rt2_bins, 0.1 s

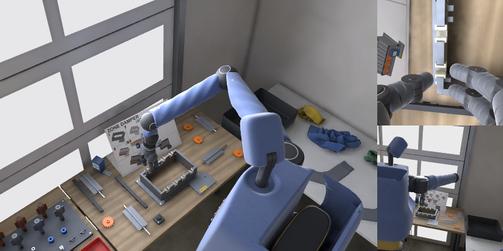R 736 -169 120, 13 -1 -99, -98 15 -13, 20, tips 0 -21 177, 15 22 178, -15 22 178. Base. Camera -164 689 1736, 42 -55 -72, -76 -64 5

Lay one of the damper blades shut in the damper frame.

0 127 128 132 128 128 128 196 128 128 128 128 128 128 128 128 128 128 128 128
